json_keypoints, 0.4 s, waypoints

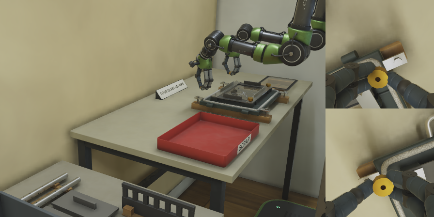R 508 -187 118, 0 0 -100, -96 29 0, 14, tips 0 -14 144, 12 17 146, -12 16 146. L 507 177 119, 0 0 -100, 86 -50 0, 14, tips 0 16 144, 12 -14 145, -12 -16 146. Base. Camera -195 1729 578, 48 -81 -32, -86 -51 2
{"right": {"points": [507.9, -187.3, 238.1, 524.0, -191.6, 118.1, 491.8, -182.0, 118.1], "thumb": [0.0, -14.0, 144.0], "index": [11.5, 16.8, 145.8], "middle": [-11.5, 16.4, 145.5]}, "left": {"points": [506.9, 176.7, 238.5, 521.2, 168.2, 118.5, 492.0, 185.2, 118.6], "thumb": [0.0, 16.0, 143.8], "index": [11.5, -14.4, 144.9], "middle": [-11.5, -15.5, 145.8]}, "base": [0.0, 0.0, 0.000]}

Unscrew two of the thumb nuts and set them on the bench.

{"right": {"points": [583.0, -236.3, 188.5, 590.5, -242.4, 68.5, 574.3, -230.3, 68.5], "thumb": [0.0, 6.0, 134.0], "index": [11.5, -1.2, 137.8], "middle": [-11.5, -0.6, 138.5]}, "left": {"points": [582.6, 227.1, 188.2, 590.4, 220.7, 68.2, 574.7, 233.1, 68.2], "thumb": [0.0, -7.0, 131.9], "index": [11.5, 3.7, 136.9], "middle": [-11.5, 6.5, 134.7]}, "base": [-0.1, 0.0, 0.000]}
